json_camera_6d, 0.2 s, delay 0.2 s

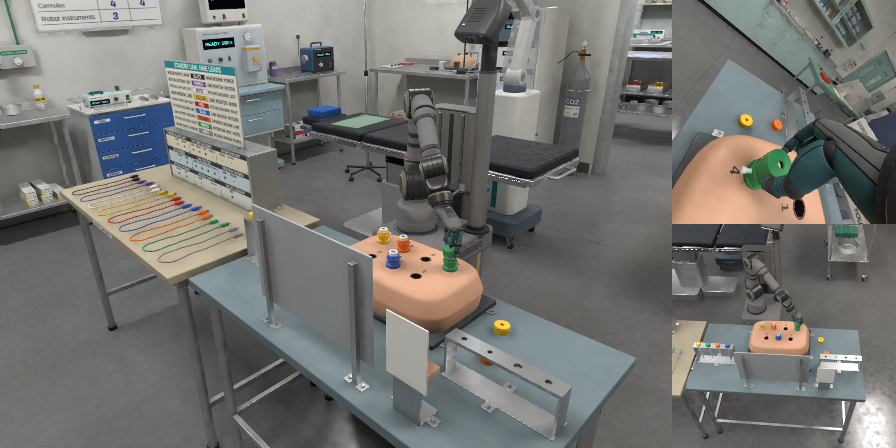R 299 64 1271, 4 91 41, 21 39 -90, 21, tips 13 16 104, 12 61 105, 6 38 53. Base. Camera 757, -4 -91 -40
{"arm": {"position": [0.299, 0.064, 1.271], "rotation": [0.977, -0.123, 0.173, 0.208, 0.390, -0.897], "gripper": 0.021, "thumb": [0.013, 0.016, 0.104], "index": [0.012, 0.061, 0.105], "middle": [0.006, 0.038, 0.053]}, "base": [0.000, 0.000, 0.000]}

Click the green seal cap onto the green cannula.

{"arm": {"position": [0.300, 0.076, 1.276], "rotation": [0.977, -0.123, 0.173, 0.208, 0.390, -0.897], "gripper": 0.006, "thumb": [0.014, 0.032, 0.101], "index": [0.014, 0.045, 0.101], "middle": [0.006, 0.038, 0.053]}, "base": [0.000, 0.000, 0.000]}
